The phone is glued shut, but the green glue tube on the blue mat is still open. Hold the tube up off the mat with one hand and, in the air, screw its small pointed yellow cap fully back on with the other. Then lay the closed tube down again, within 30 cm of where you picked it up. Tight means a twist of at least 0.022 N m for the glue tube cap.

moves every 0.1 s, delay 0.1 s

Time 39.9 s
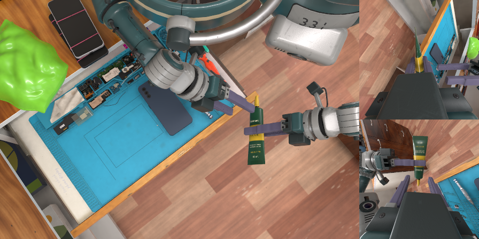C578 R538690295572567482432574504050e464648352 L544703284429571500430430509020e638669302

R507507498
hold
hold
hold
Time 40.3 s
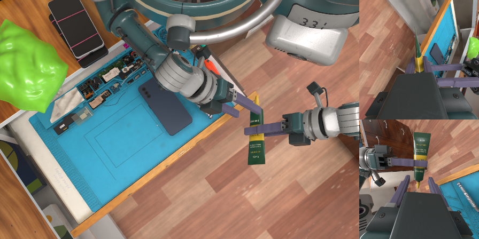C578 R542694295572567482432573502050e465651350 L544703284429571500429430509020e638669302

R504504499499500501492e501499496
R509509498499501502500
R515515496499501503500
R519517495499501503500
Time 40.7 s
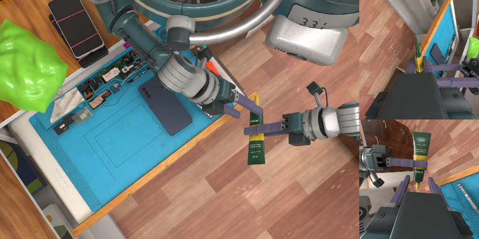C578 R543695294571568481431572502047e466651348 L544703284429571500429430509020e638669302

R516514496
R509509498500500501500
hold
hold
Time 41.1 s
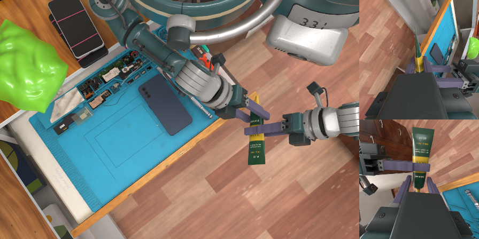C578 R549701293569570480429570502042e468655343 L544703284429571500429430509020e638669302

hold
R500500500500500500492
hold
hold
hold
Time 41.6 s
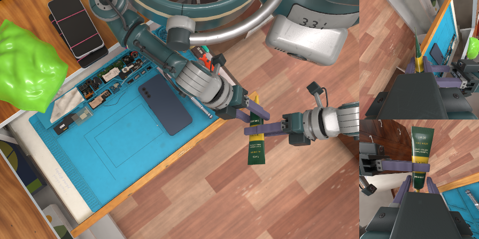C578 R549701293569570481429570502040e469655343 L544703284429571500429430509020e638669302

R499500499500500501492
hold
R500500499500500500492
hold
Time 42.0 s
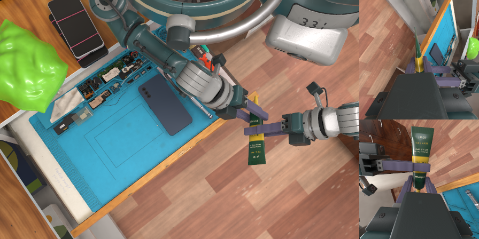C578 R549701293568570481429570502033e469655343 L544703284429570499430429509020e638669302

hold
hold
L500500501500500500522
hold
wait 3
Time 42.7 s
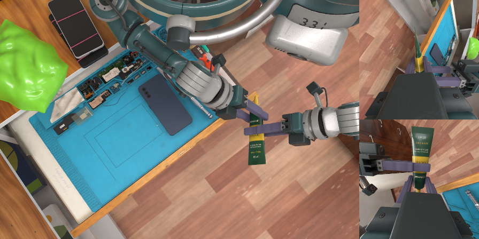C578 R550701293569570481429570502033e469655343 L544703284429571499430430509020e638669302

hold
R500500501
hold
L502498500
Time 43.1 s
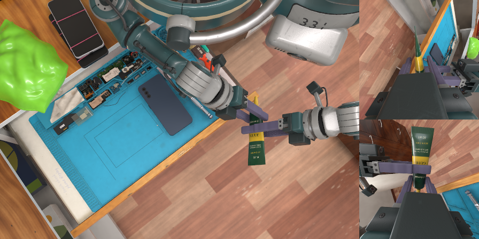C578 R549701293569570481429570502033e469655343 L544703284429571500430430509042e638669302

R499500500 L505494500
R494500499500500501500 L514488500
R485500499500498502500 L524481499
R473501500499496505500 L533478498500500500538e530483505
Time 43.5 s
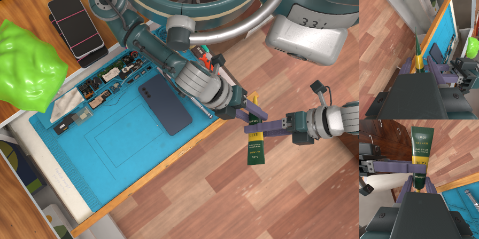C578 R548701293568571481428570502033e468655343 L546700284429571499429430509042e640668302

R461503500499492510500 L539477497
R453504500499490513500 L535482498
R449504499499488515500 L524488499
R447504499499488516500 L512494499
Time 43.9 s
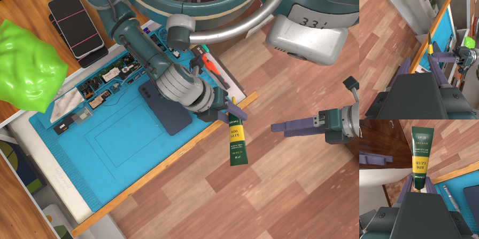C578 R534702293561578486421561494033e466651347 L560692284429571499429430509053e653661305

R446504499499487517500
R446504498499487517500
R446504498499487517500
R446504498499488516500
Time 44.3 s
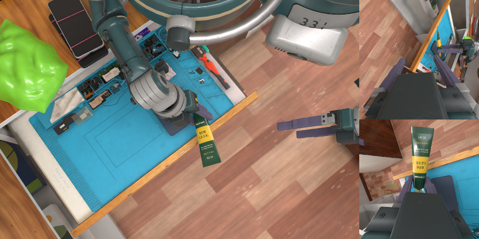C578 R513704292544589494412542478033e465648347 L563690283429571499430430509080e655660306

R446503498499488516500
R446503498499487517500
R446503498499487517500
R447504498499488517500
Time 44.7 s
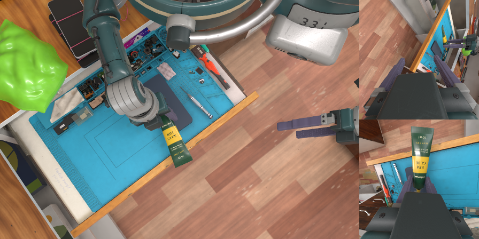C578 R491705292525597499410522462033e465646347 L563690283429571499429430509080e655660306

R448506498499488516500
R456512498499490514500
R469521498499493510500
R483526498500496506500
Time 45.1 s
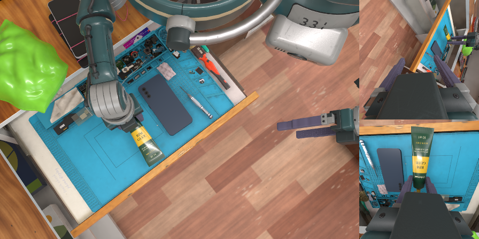C578 R471708291505600500415504448033e465646347 L563690283429571499430430509080e655660306

R493526499500498503500e502505497
R498520500e501503498
R500511500
R500505500
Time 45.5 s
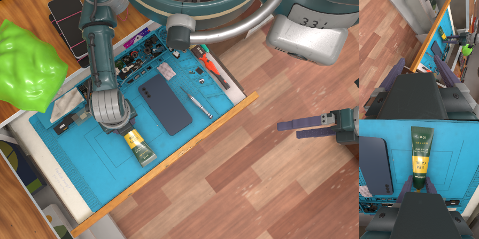C578 R467717291499600500417499445033e466648345 L563690283429571499429430509080e655660306

hold
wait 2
R500500500500500500511
hold
hold
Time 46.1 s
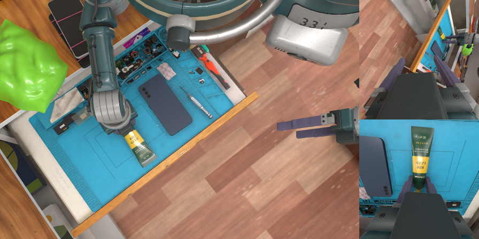C578 R467719291499600500417499445033e466649346 L563690283429571499429430509080e655660306

hold
hold
hold
R500497500
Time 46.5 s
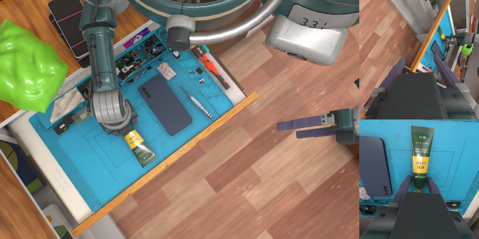C578 R467719291499600500417499445044e466649346 L563690283429571499429430509080e655660306

R500492500
R502483500
R504472501
R509462503500500500536
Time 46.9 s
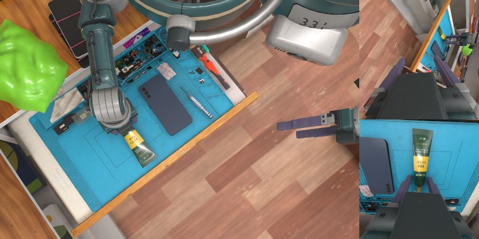C578 R467714291499600500417499445044e466648346 L563690283429571499429430509080e655660306

R515458505
R517463506
R513474505
R508486503
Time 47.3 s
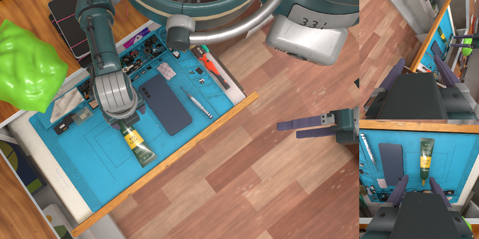C578 R473699293499600499417498445062e464643348 L563690283429571499429430509080e655660306

R503495501
R501499500
hold
hold
